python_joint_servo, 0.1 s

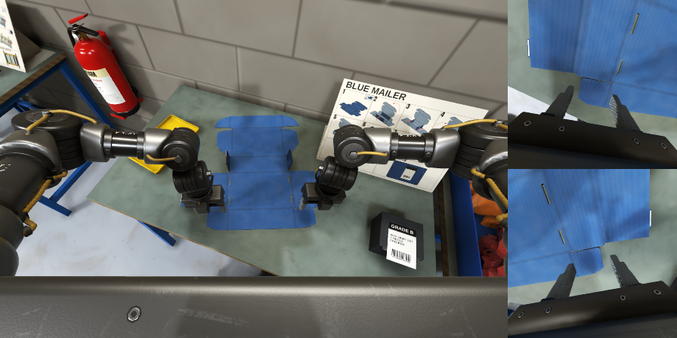R joints 65 32 -99 107 -71 -26 -20, 406 -191 57, 0 7 -100, 3 -100 -7, 64. L joints 67 24 -103 107 -70 -26 -8, 396 135 56, 0 -7 -100, 3 -100 7, 66. Torso joints 863. Base. Head 0 58. Camera 118 0 744, 53 0 -85, 0 -100 0
right.servo_j([1.134, 0.557, -1.719, 1.876, -1.239, -0.446, -0.345])
right.gripper.move(0.064)
left.servo_j([1.169, 0.410, -1.791, 1.866, -1.225, -0.454, -0.142])
left.gripper.move(0.066)
torso.move(0.863)
base.move(0.000, 0.000, 0.000)
head.move(0.001, 1.013)

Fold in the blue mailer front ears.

right.servo_j([1.077, 0.543, -1.737, 1.826, -1.188, -0.492, -0.394])
left.servo_j([1.113, 0.390, -1.813, 1.810, -1.184, -0.500, -0.184])
